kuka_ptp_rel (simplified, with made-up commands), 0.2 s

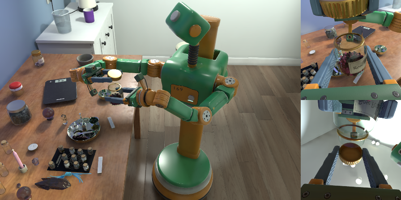R joints 100 72 -87 68 15 85 101, 376 -207 297, 10 95 30, -99 11 -1, 51. L joints 79 -13 -35 64 -93 69 -32, 376 -221 206, -7 -96 -28, -100 7 0, 60. Torso joints 562. Camera 1015 269 812, -69 -35 -63, -45 90 -1

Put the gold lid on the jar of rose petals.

R: GRIP(41.1)
L: GRIP(50.0)
